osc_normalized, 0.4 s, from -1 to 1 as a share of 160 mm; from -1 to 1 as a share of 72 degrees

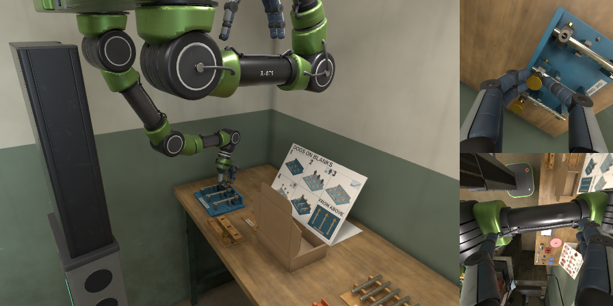R 261 -219 1630, 0 0 -100, 100 0 0, 126, tips 0 -75 146, 12 74 147, -12 74 147. L 574 297 940, 23 6 -97, -94 -26 -24, 20, tips 0 18 146, 12 -17 147, -12 -19 147. Base. Camera -189 -737 1642, 55 74 -39, 80 -60 0

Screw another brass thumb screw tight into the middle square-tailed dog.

[0.000, 0.000, 0.000, 0.000, 0.000, 0.000, -1.00, 0.000, 0.000, 0.000, 0.000, 0.000, 0.000, 0.000, 0.000, 0.000, 0.004, 0.013, -0.003, -0.001, -0.003, -0.488, 0.98, 0.000, -0.070, -0.033, 0.000, 0.056, -0.028, 0.000, 0.072, -0.029, 0.000, 0.000, 0.000]
